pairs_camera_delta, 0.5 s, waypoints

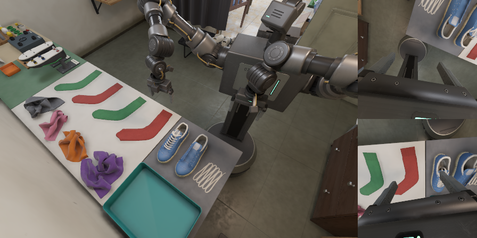R -90 -117 886, 4 56 83, 89 36 -29, 110. L 289 -27 741, 4 56 83, -89 -36 29, 110. Base. Camera 920, -4 -56 -83

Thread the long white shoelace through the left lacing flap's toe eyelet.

R: position x=+1 y=-1 z=+0 rotation rx=-0.1 ry=+0.0 rz=+0.0 | L: position x=+0 y=-1 z=+0 | base forward=+0 left=+0 turn_left=-13.1
